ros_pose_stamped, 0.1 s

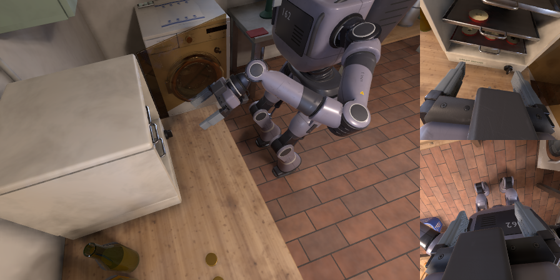R 278 22 388, 0 0 -100, 0 -100 0, 94. L 622 279 206, 87 0 -49, 0 -100 0, 94. Camera 700 729 681, -13 -58 -81, -95 31 -7
right_pose: {position: {x: 0.2784, y: 0.0221, z: 0.3878}, orientation: {x: -1.000, y: 0.000, z: 0.000, w: 0.000}}
right_gripper: {position: 0.0940}
left_pose: {position: {x: 0.6216, y: 0.2793, z: 0.2057}, orientation: {x: 0.863, y: -0.001, z: 0.505, w: 0.000}}
left_gripper: {position: 0.0936}

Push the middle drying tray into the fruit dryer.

finished: true
